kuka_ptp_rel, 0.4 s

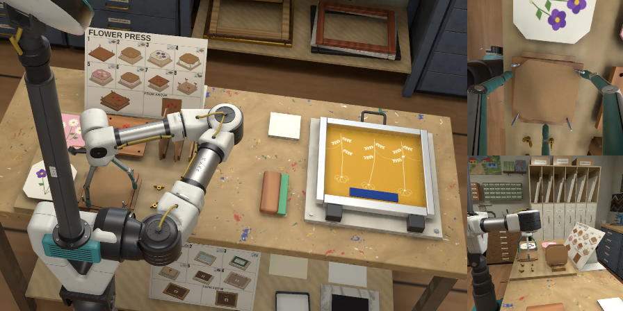R joints 101 22 -94 133 93 -85 136, 377 44 51, 0 -1 -100, 91 -41 1, 164, tips 0 -86 200, 78 47 200, -77 46 200. Torso joints 307. Base. Camera -742 -410 1695, 62 3 -78, 12 -99 6

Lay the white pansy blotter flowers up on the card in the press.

PTP_REL {A1 2.95, A2 -2.29, A3 4.03, A4 -2.11, A5 5.15, A6 -2.13, A7 -2.12}
GRIP(174.9)
SET_thumb({thumb_x 0.0, thumb_y -8.9, thumb_z -0.9})
SET_index({index_x 4.5, index_y 1.5, index_z 0.0})
SET_middle({middle_x -5.1, middle_y 2.9, middle_z -1.0})
